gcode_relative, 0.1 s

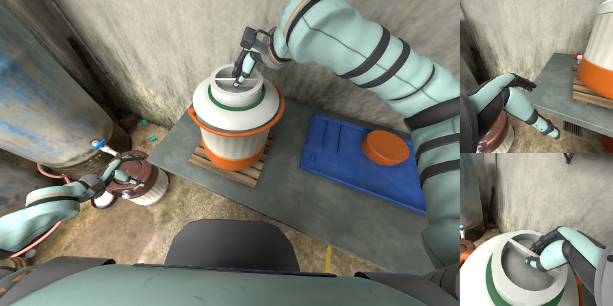R 492 2 1093, -4 45 -89, 99 14 3, 5, tips 15 29 104, 19 48 105, 8 47 105. L 325 301 879, 24 -64 -73, -94 -35 -1, 81, tips 13 11 103, 18 -88 104, 3 -90 105. Base. Camera 137 4 1340, 50 3 -87, 4 -100 -1

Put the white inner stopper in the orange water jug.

T1 G91 G1 X-0.1 Y0.1 Z0.6 A0.0 B0.0 C0.0 S8.1
T1 M100 (thumb) 0.2 -1.6 0.2
T1 M100 (index) 0.3 1.1 0.1
T1 M100 (middle) 0.2 1.6 0.1
T2 G91 G1 X-7.1 Y0.0 Z-0.2 A0.5 B0.0 C-2.5 S80.6
